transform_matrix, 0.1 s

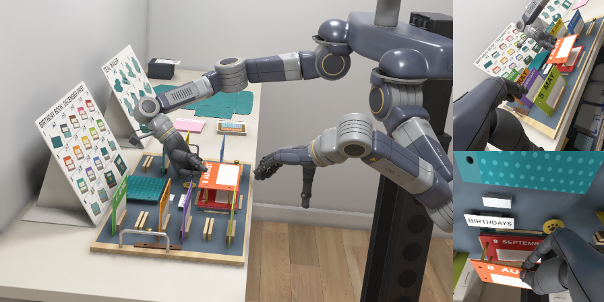R 477 -65 90, -71 70 -12, -11 -27 -96, 0, tips 15 41 124, 17 53 125, 6 45 63, -10 43 56, -22 42 51. L 374 327 206, 14 -21 -97, -54 80 -26, 96, tips 15 12 123, 21 -106 124, 4 -106 125, -13 -107 122, -28 -104 102. Base. Camera 835 1600 763, -23 -91 -34, -97 22 7
right matrix: 0.700 -0.110 -0.706 0.477 0.663 -0.269 0.699 -0.065 -0.267 -0.957 -0.115 0.090; gripper: 0.000; thumb: 0.015 0.041 0.124; index: 0.017 0.053 0.125; middle: 0.006 0.045 0.063; ring: -0.010 0.043 0.056; little: -0.022 0.042 0.051
left matrix: -0.832 -0.537 0.140 0.374 -0.555 0.804 -0.215 0.327 0.003 -0.256 -0.967 0.206; gripper: 0.096; thumb: 0.015 0.012 0.123; index: 0.021 -0.106 0.124; middle: 0.004 -0.106 0.125; ring: -0.013 -0.107 0.122; little: -0.028 -0.104 0.102
base: 0.000 0.000 0.000

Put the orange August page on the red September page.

right matrix: 0.689 -0.105 -0.717 0.479 0.674 -0.269 0.688 -0.064 -0.265 -0.957 -0.114 0.083; thumb: 0.020 0.066 0.113; index: 0.021 0.028 0.112; middle: 0.006 0.044 0.064; ring: -0.011 0.042 0.056; little: -0.022 0.042 0.050
left matrix: -0.832 -0.537 0.140 0.374 -0.555 0.804 -0.215 0.328 0.003 -0.256 -0.967 0.206
